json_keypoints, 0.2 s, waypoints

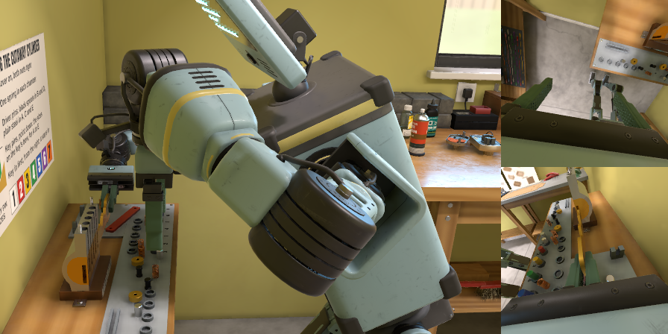R 501 -223 54, 0 91 -42, 100 -1 0, 6. L 352 307 267, 1 0 -100, 0 -100 0, 110. Base. Camera 310 1020 608, -12 -93 -34, -99 11 4
{"right": {"points": [500.3, -331.8, 104.8, 487.9, -222.9, 54.3, 513.8, -223.0, 54.3]}, "left": {"points": [351.1, 306.4, 386.9, 352.1, 241.6, 266.8, 351.9, 371.6, 267.0]}, "base": [0.0, 0.0, 0.000]}

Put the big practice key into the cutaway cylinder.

{"right": {"points": [500.7, -325.4, 105.4, 491.0, -216.4, 55.2, 511.4, -216.5, 55.2]}, "left": {"points": [351.0, 306.4, 386.9, 352.0, 241.5, 266.8, 351.8, 371.5, 267.0]}, "base": [0.0, -0.1, 0.000]}
